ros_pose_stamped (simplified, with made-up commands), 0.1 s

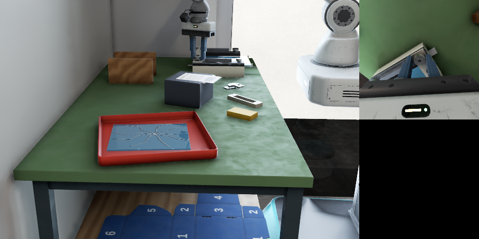R 526 -48 75, -1 0 -100, 91 -41 -1, 29. Base. Camera 435 1506 402, 9 -93 -34, -99 -10 0
pose: {position: {x: 0.5257, y: -0.0484, z: 0.0752}, orientation: {x: -0.839, y: -0.544, z: 0.003, w: 0.003}}
gripper: {position: 0.0288}
base: {forward: 0.0000, left: 0.0000, turn_left: 0.000}

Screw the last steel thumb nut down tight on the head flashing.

pose: {position: {x: 0.5262, y: -0.0492, z: 0.0750}, orientation: {x: -0.667, y: -0.745, z: 0.003, w: 0.002}}
gripper: {position: 0.0283}
base: {forward: 0.0001, left: 0.0000, turn_left: 0.000}
